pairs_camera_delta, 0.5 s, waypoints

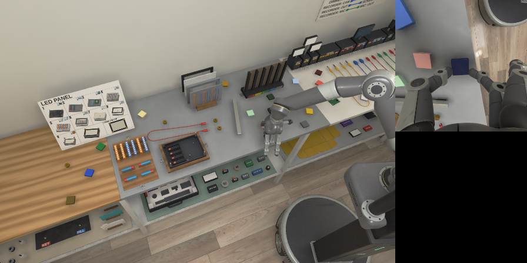R 394 29 1520, -3 53 85, 6 85 -53, 36, tips 0 -32 176, 30 112 168, 0 27 178, -30 112 168. Base. Camera 1334, 0 -54 -84

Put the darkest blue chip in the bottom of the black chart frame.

position x=+11 y=-65 z=-79 rotation rx=+8.5 ry=-6.3 rz=+14.6 grip=-15 thumb thumb_x=+0 thumb_y=+5 thumb_z=-1 index index_x=+0 index_y=-9 index_z=+5 middle middle_x=+0 middle_y=-6 middle_z=-1 ring ring_x=+0 ring_y=-9 ring_z=+5 | base forward=+0 left=+0 turn_left=+0.0
